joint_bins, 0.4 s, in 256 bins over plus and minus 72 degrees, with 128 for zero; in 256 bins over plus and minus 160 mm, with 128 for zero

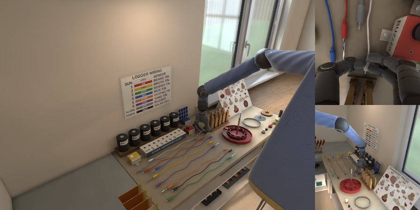R joints 83 30 -123 73 -55 0 124, 851 -305 12, 2 -7 -100, 98 21 0, 2, tips 0 -14 158, 15 10 159, -15 11 160. Torso joints 909. Base. Camera -91 650 937, 76 -45 -46, -52 -85 -3

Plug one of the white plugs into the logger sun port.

134 135 133 146 128 119 144 0 128 128 128 128 128 128 128 128 128 128 128 128 128
